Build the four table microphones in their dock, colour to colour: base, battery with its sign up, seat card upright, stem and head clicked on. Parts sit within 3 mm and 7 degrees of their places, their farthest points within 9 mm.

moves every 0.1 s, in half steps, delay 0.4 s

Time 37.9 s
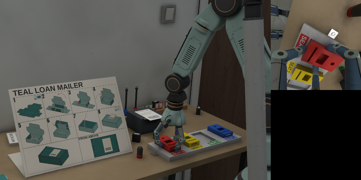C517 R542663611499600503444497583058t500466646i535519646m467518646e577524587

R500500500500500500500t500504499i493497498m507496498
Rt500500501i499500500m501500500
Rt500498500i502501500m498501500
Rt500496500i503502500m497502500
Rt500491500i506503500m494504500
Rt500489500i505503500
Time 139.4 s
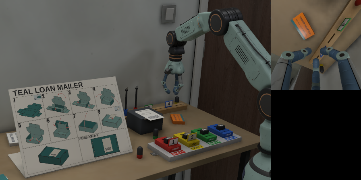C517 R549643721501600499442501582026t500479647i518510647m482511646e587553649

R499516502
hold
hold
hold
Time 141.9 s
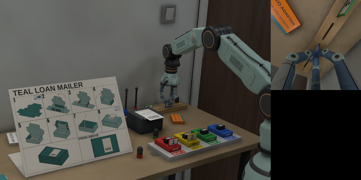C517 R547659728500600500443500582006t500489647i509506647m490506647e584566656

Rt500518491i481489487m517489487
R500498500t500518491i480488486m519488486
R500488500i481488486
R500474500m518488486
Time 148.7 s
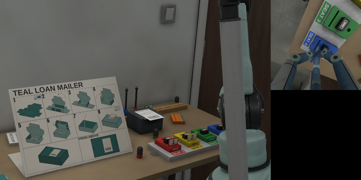C517 R602649650499600500442500582000t500491647i506505646m495505646e581523596

R495504503495500496500
R495504503497500497500
R497504501496500499500
R498506499
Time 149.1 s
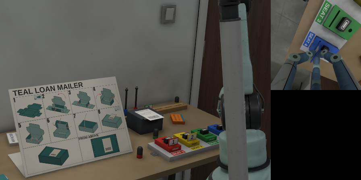C517 R602650650500600499442501582000t500491647i506505646m495505646e581523597

R500508500
R500508500
R500508500
R498508499
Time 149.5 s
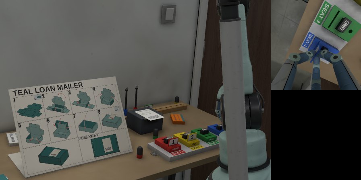C517 R601651650502600495443505582000t500491647i506505646m495505646e580524599

hold
hold
hold
R500506500
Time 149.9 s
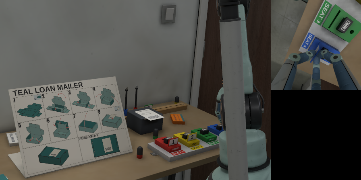C517 R601653650502600495443505582000t500491647i506505646m495505646e580525600

R500512500
R500512500
R500512500
R500510500
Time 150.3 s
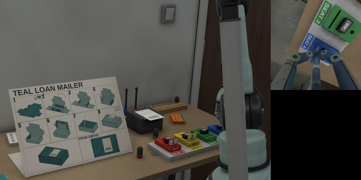C517 R601653650502600495443505582000t500491647i506505646m495505646e580525600

R500506500
R500504500
Rt500516491
Rt500511494i488491491m512492491
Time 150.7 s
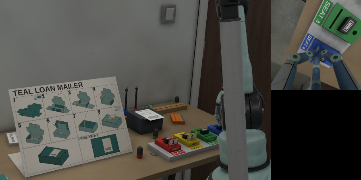C517 R601656650502600495443505582000t500491647i506505646m495505646e581526602

Rt500501497i499498497m501498497
Rt500494500i507503501m493503501
Rt500493500i508503501m492503501
Rt500494501
hold
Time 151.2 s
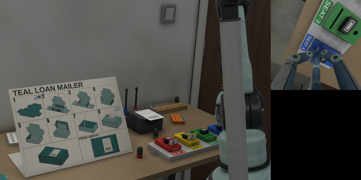C517 R601656650502600495443505582000t500491647i506505646m494505646e581526603

Rt500499500
R500498500t500501500
R500486500
R500472500
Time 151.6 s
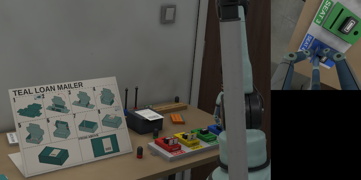C517 R601657650502600495443505582015t500483647i513508646m487508646e581526603

R497458501
R494452506t500495500i504502500m496502500
R480458517
R465464529500500500500m496502500
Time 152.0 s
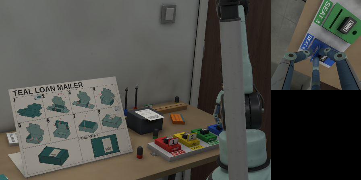C517 R601654650502600495443505582016t500484647i514508647m486508647e581525600

R445472545502500501500i502501500
R431480557503500503500
R422486563505500504500
R419490566505500504500
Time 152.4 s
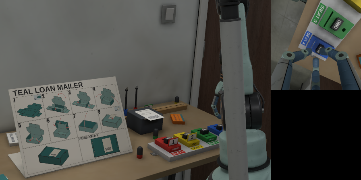C517 R597644654503600496443505582024t500479647i517510647m483510647e578523596

R419492566504500506500
R419494566
R417496565505500504500
R417498565505500504500
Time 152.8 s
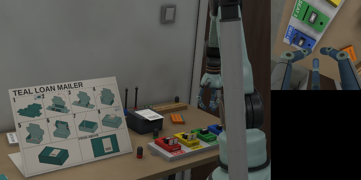C517 R580640667501600498442502582026t500479647i518510647m482510647e574525599

R420500564504500506500
R419502566504500506500
R420502564505500504500
R420504564505500504500
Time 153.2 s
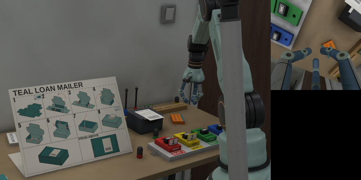C517 R562639681498600501443499582026t500479647i518510647m482510647e568532607

R417506565507500504500
R419510562506500506500
R421516554
R427522548503500503500
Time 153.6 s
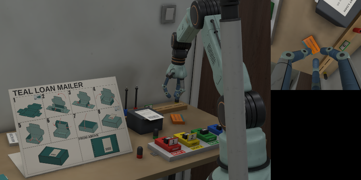C517 R544640696496600503443495582026t500479647i518510647m482510647e562541616

R445528532
R462532519
R482532509
R495530503
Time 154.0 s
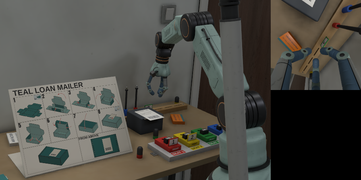C517 R527643708493600506443491582026t500479647i518510647m482510647e556555625

R500518500502500501500
R500506500
hold
hold
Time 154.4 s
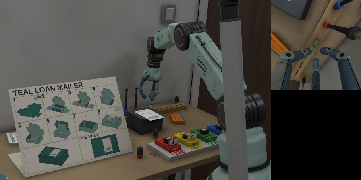C517 R522650710493600506443491582026t500479647i518510647m482510647e553561628

R500508500
R499518497
R499526497
R501528498
R500528500
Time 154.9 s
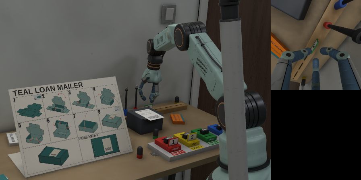C517 R522650710493599507443490582026t500479647i518510647m482510647e553561628

R500524500t500501500i499500500m501500500
R500516500t500505498i494497497m506497497
R500510500t500503500i497499500m503499500
Rt500505498i493496497m507496497
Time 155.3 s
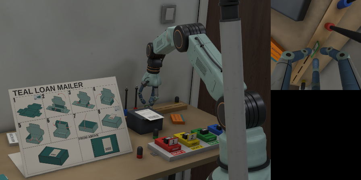C517 R522656710493599507443490582026t500479647i518510647m482510647e552564629

Rt500499501i502501501m498501501
Rt500504499i495497498m505497498
R500500500t500502501i499500502m501499502
Rt500503501
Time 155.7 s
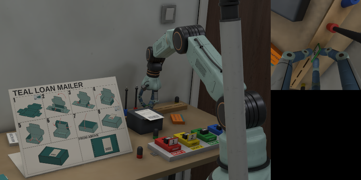C517 R522659710493599507443490582019t500482646i515509645m485509645e552565630

Rt500503501i499499502m501499502
Rt500504500i497498500m504498500
Rt500505500i496497500m505497500
Rt500505500i495497500m505497500
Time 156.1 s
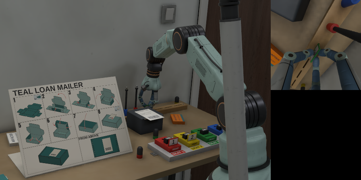C517 R521659710493599507443490582012t500486646i512507646m488507646e552565630

Rt500499500i495497500m500499500
Rt500499499i494496499m499500499
Rt500507497i494496496m507495496
Rt500514494i488492491m515491491
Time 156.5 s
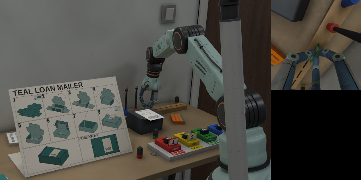C517 R521659710493599507443490582007t500489647i510506647m490506647e552565630

Rt500519490i482489486m521488486
R500498500t500518490i482488485m520488486
R500488500m519488487
R500474500i482488486m519488486
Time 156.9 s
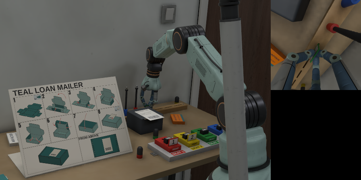C517 R521659710493599507443490582002t500489647i506505647m492505646e552565630

R503462499i483488487
R506454494
R516454482
R528458465
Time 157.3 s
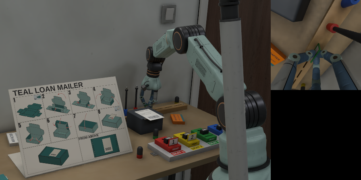C517 R521658710493599507443490582000t500491647i505504646m494505646e552563629

R543464447
R554470432
R560476425
R564480422
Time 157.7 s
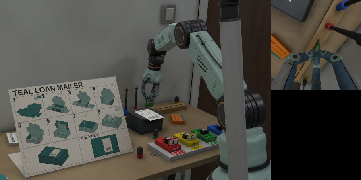C517 R524648707493599507443490582000t500491647i505504646m494505646e555554624

R564484422497500501500
R564486420
R566488421
R564490422
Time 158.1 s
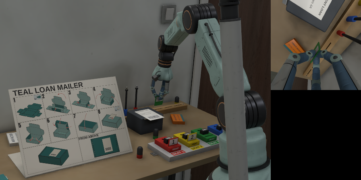C517 R536642692492599508443489581000t500491647i505504646m494505646e560538611

R564492422
R564494420
R565496418
R564498420
